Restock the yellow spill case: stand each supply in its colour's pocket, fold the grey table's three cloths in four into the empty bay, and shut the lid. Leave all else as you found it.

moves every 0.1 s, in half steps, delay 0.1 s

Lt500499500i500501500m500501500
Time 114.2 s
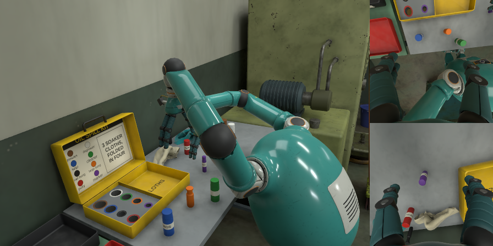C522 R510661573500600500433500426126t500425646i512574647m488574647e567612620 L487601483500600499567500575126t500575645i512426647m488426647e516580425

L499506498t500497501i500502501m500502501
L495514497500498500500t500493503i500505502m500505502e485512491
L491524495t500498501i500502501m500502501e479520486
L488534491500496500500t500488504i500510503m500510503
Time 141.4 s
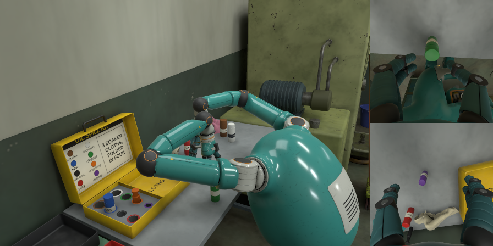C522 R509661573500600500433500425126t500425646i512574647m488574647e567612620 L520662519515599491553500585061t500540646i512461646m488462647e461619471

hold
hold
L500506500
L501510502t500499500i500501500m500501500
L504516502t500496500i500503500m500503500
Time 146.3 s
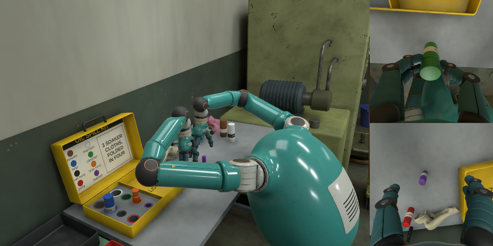C522 R510661573500600500433500425126t500425646i512574647m488574647e567612620 L493654519515598491553500585031t500524645i512476646m488476646e463620457

L422490501e505494478
L422490501e506488485
L422490498e506488488
L422490498e505486493
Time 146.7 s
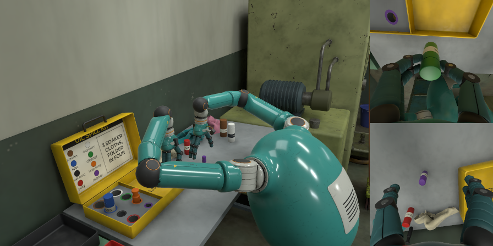C522 R510661573500600500433500425126t500425646i512574647m488574647e567613620 L475652519515598490553500585031t500524645i512476646m488476646e464618453

L423490500e503488500
L423490500501498502500e501490507
L423494500e500488510
L422494501e500488513
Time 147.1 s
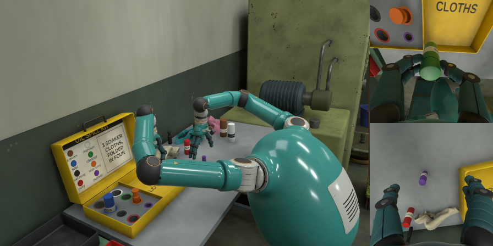C522 R510661573500600500433500426126t500425646i512574647m488574647e567612620 L458651518515598491553500585031t500524645i512476646m488476646e465616454

L422496501e499488518
L420500499e499486524
L422498498e500484526
L423498500e498488532
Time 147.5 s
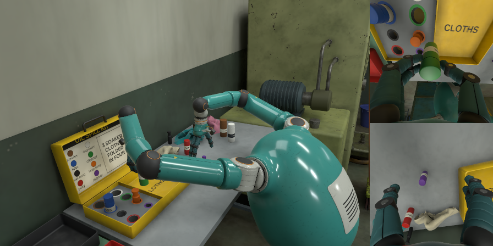C522 R509661573500600500433500425126t500425646i512574647m488574647e567613620 L438650518515598491553500585031t500524645i512476646m488476646e464613459

L424502501e499488537
L432516501e496498537
L442532500e494510531
L464546500e492516516
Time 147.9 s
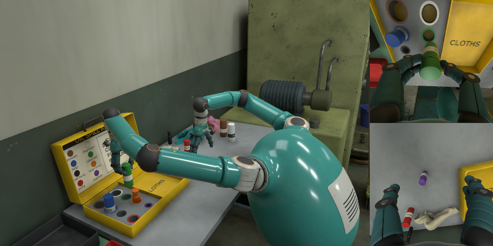C522 R509661573500600500433500425126t500425646i512574647m488574647e567613620 L424655518515598491553500585031t500524645i512476646m488476646e463613467

L488546501
L498538501
L500524500
L500512500
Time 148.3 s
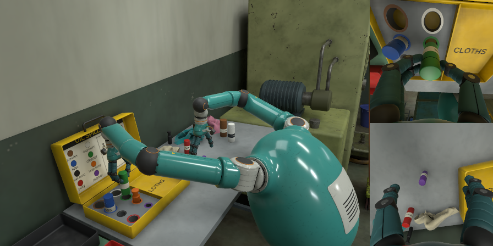C522 R510661573500600500433500425126t500425646i512574647m488574647e567613620 L423662518515598491553500585031t500524645i512476646m488476646e462616467

hold
hold
L500502500
L500506500
L500512500
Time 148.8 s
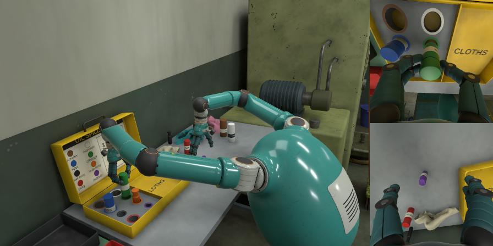C522 R510661573500600500433500425126t500425646i512574647m488574647e567613620 L423663518515599491553500585031t500524645i512476646m488476646e462616467

L498514501
L498518501
L500522500
L500522500
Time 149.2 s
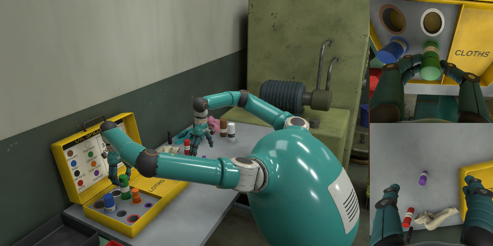C522 R510661573500600500433500425126t500425646i512574647m488574647e567613620 L423667518515599491553500585031t500524645i512476646m488476646e462618466

L500520500
L500522500
L500522500
L500518500
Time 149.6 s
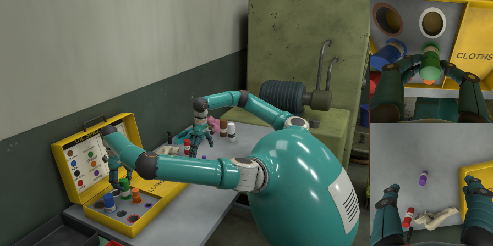C522 R510661573500600500433500425126t500425646i512574647m488574647e567613620 L423672518515599491553500585031t500524645i512476646m488476646e462620465

L500514500
L500510500
L500506500
hold
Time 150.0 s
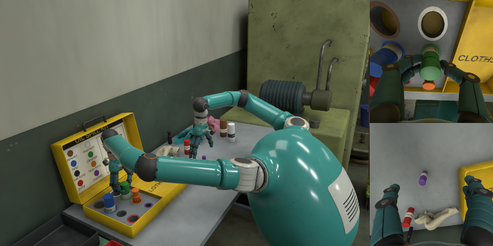C522 R510661573500600500433500425126t500425646i512574647m488574647e567613620 L423675518515599491553500585031t500524645i512476646m488476646e461620465

hold
Lt500492498i500506498m500506498
Lt500499500i500501500m500501500
Lt500501500i500499500m500499500
L500502500t500503500i500497500m500497500
Lt500503500i500496500m500496500
Lt500508500i500492500m500492500
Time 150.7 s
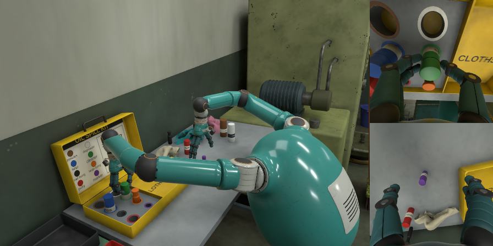C522 R510661573500600500433500425126t500425646i512574647m488574647e567613620 L423675518515599491553500585037t500527645i512473646m488473647e461620465

Lt500508500i500493500m500493500
hold
Lt500503500
hold
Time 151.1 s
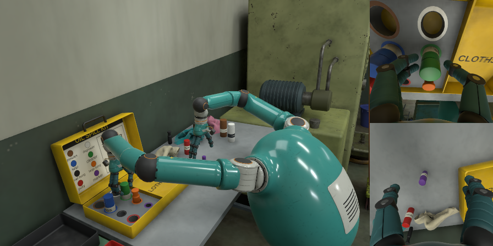C522 R510661573500600500433500425126t500425646i512574647m488574647e567613620 L423675518515599491553500585052t500535645i512466646m488466647e461620465

Lt500501500
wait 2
R502494503 L500488500
R505488506 L500474500
R509480508 L500460500
R516478513 L501448502
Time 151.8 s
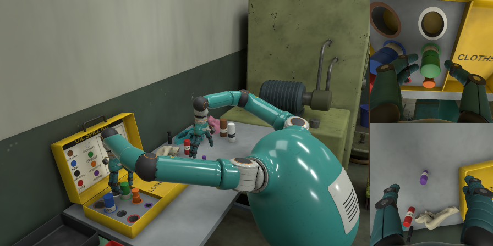C522 R510659573500600500433500426126t500425646i512574647m488574647e569611620 L423671518515599491553500585052t500535645i512466646m488466647e462619466

R522478521t500504502i500497501m500497501 L505436503
R525482526t500503500i500497500m500497500 L515434509
R530488528t500506502i500495502m500495502 L534454524
R531494529t500516504i500488503m500488503 L551478536501502502500e506482498
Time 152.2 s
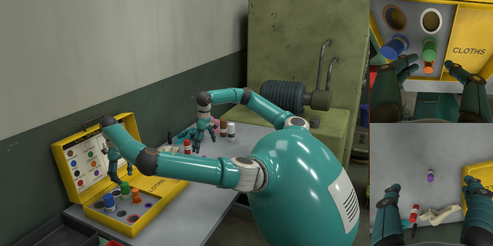C522 R515655578499600500433500425126t500428647i512571647m488571647e574610624 L425658520514599491553500585052t500535645i512466646m488466647e463614468

R532498531t500501500i500501500m500501500 L561492541502500503500
R532498531t500507501i500494501m500494501 L563496542
R532496531t500494496i500503497m500503497 L562498543501500502500
R532496531t500498497i500501498m500501498e538498519 L563500544502500503500
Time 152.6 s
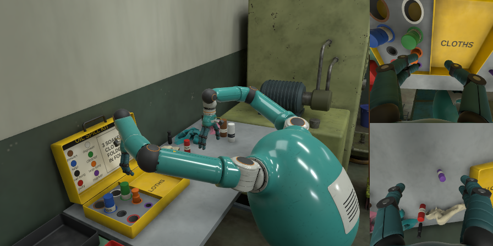C522 R522654585499600500433500425112t500437648i512565649m488565649e582611629 L439656529512599492553500585052t500535645i512466646m488466647e463612468

R532498531t500498497i500501498m500501498e538494516 L563500544502500503500
R532498531t500508501i500496501m500496501 L563498544
R532496531t500520503i500485503m500485503 L562500543501500502500
R531496529t500502499i500497499m500497499 L562500543502500503500
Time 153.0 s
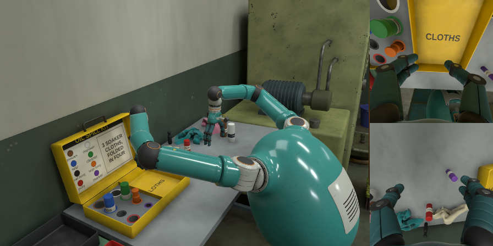C522 R529653592499600500433500425109t500438646i512564648m488564648e592611633 L453656539510599493553500585052t500535645i512466646m488466647e464611471

R531498529t500496498i500500498m500500498 L563498542502500503500
R532496531t500497499i500502499m500502499 L563498542502500503500
R532496531t500515501i500489501m500489501 L562500543e505490532
R531498529t500501500i500499500m500499500 L563500544501500502500e508484539
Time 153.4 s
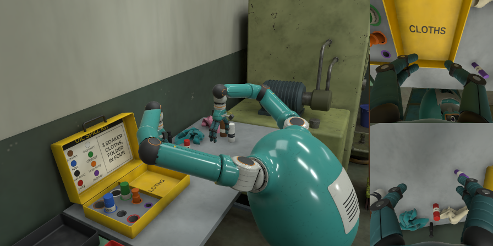C522 R536652598499600500433500425101t500441646i512559647m488559647e601611636 L467656548507600495553500585052t500535645i512466646m488466647e464609478

R531498529t500506500i500494500m500494500 L562498543502500503500
R531496529t500495499i500501499m500501499 L562498543502500503500t500499500i500501500m500501500
R532496531t500503500i500497500m500497500 L562498543504500502500
R532496531t500498499i500500499m500500499 L562500543504500502500
